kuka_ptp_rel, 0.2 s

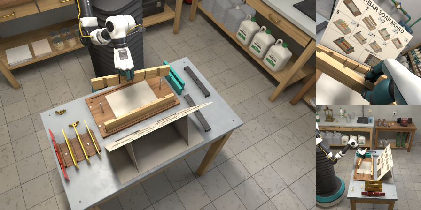R joints 25 24 108 4 -102 33, 497 -399 181, -1 0 -100, 82 -58 -1, 9, tips 15 34 124, 24 58 126, 6 59 125, -10 42 56, -22 42 51. Torso joints 391. Base. Camera 1000 -880 970, -32 46 -83, 79 61 4

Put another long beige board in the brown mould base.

PTP_REL {A1 -9.63, A2 5.46, A3 6.01, A4 7.45, A5 5.79, A6 1.63}
GRIP(0.0)
SET_base({forward 0.2, left 0.3, turn_left -0.03})
